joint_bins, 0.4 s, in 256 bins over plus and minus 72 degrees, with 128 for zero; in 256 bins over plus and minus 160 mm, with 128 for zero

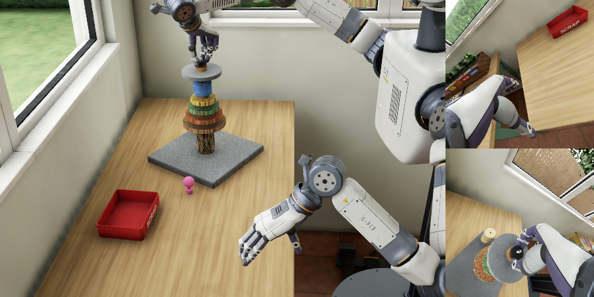R joints 124 24 -135 58 110 -116 143, 594 -350 346, 0 0 -100, -61 -79 0, 30, tips 15 24 124, 23 69 125, 6 69 126, -10 41 66, -21 39 60. L joints 18 46 -3 126 41 -96 27, 492 321 161, 0 0 -100, -100 0 0, 96, tips 15 12 123, 21 -106 124, 4 -106 125, -13 -107 122, -28 -104 102. Torso joints 607. Base. Camera 658 1204 958, -7 -86 -51, -99 10 -3

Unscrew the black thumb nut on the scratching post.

130 129 127 133 127 131 124 27 129 138 126 127 122 127 128 123 127 128 128 124 129 129 125 128 128 128 128 128 128 128 255 128 128 128 128 128 128 128 128 128 128 128 128 128 128 128 128 128 128 128
